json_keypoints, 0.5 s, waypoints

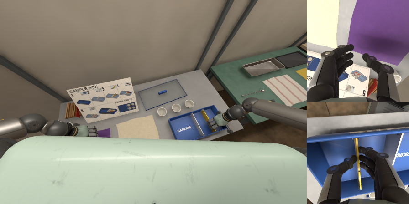R 352 -435 51, -4 14 -99, -33 93 14, 1, tips 0 -10 144, 23 9 147, 0 9 146, -23 9 147. L 229 399 142, 7 -11 -99, -45 88 -13, 22, tips 0 21 144, 23 -19 146, 0 -19 146, -23 -19 146. Base. Camera 117 2 823, 47 1 -88, 3 -100 0
{"right": {"points": [356.7, -451.6, 170.3, 355.2, -445.3, 49.9, 348.1, -425.4, 53.0], "thumb": [0.0, -10.3, 144.4], "index": [23.0, 8.8, 146.6], "middle": [0.0, 8.8, 146.4], "ring": [-23.0, 8.8, 146.5]}, "left": {"points": [220.9, 411.9, 260.5, 219.7, 417.0, 138.8, 238.7, 380.0, 144.3], "thumb": [0.0, 20.8, 144.3], "index": [23.0, -18.9, 146.4], "middle": [0.0, -18.9, 146.4], "ring": [-23.0, -18.8, 146.3]}, "base": [0.0, 0.0, 0.000]}

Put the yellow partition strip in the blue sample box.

{"right": {"points": [356.5, -451.5, 169.1, 358.5, -455.4, 47.3, 344.2, -415.2, 53.4], "thumb": [0.0, -21.9, 144.1], "index": [23.0, 18.0, 146.1], "middle": [0.0, 18.9, 146.0], "ring": [-23.0, 18.8, 146.0]}, "left": {"points": [221.0, 411.5, 260.8, 219.7, 417.0, 139.1, 238.9, 379.6, 144.5], "thumb": [0.0, 20.9, 144.2], "index": [23.0, -18.6, 146.4], "middle": [0.0, -19.4, 146.4], "ring": [-23.0, -19.4, 146.3]}, "base": [0.0, 0.2, 0.000]}
